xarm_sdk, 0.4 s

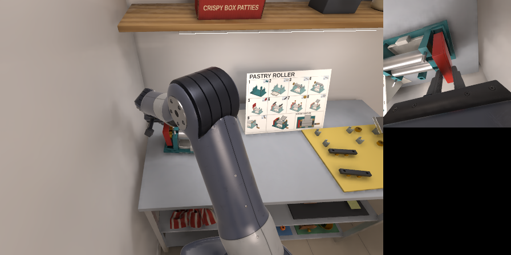R 609 232 147, 46 -16 -87, 11 99 -12, 25. Base. Head -3 46. Camera 22 151 718, 69 -3 -72, -5 -100 0
arm.set_servo_cartesian([608.7, 231.9, 146.7, -172.3, 28.2, 177.2])
arm.set_gripper_position(193)
base.move(0.0, 0.0, 0.0)
head.move(-2.7, 46.0)

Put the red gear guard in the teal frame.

arm.set_servo_cartesian([606.5, 232.7, 139.9, -171.7, 28.7, 177.5])
arm.set_gripper_position(0)
base.move(0.0, 0.2, 0.0)
